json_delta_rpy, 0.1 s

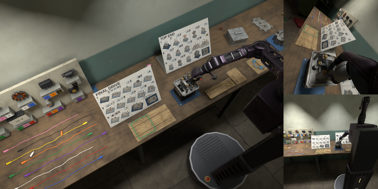R 469 72 195, 0 0 -100, 53 85 0, 3, tips 13 28 104, 13 50 105, 5 38 53, -8 35 47, -18 35 43. Base. Camera -44 699 1407, 44 -20 -88, -49 -87 -5

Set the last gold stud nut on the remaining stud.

{"arm": {"grip": 0.07, "thumb": {"thumb_x": 0.0, "thumb_y": -0.9, "thumb_z": 0.1}, "index": {"index_x": 0.1, "index_y": 2.2, "index_z": 0.1}}}
